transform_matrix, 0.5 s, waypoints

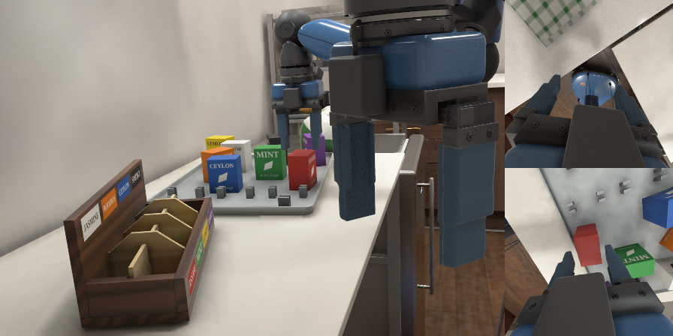R 289 -462 97, 0 0 -100, 69 -72 0, 55. L 562 156 165, 0 0 -100, 0 -100 0, 94. Base. Camera 787 418 287, -39 -89 -23, -91 42 -8
right matrix: 0.724 0.689 -0.002 0.289 0.689 -0.724 0.003 -0.462 0.001 -0.004 -1.000 0.097; gripper: 0.055
left matrix: 1.000 0.000 0.000 0.562 0.000 -1.000 0.000 0.156 0.000 0.000 -1.000 0.165; gripper: 0.094
base: 0.000 0.000 0.000

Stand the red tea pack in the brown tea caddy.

right matrix: 0.724 0.689 -0.005 0.289 0.689 -0.724 -0.003 -0.461 -0.006 -0.001 -1.000 0.074; gripper: 0.039
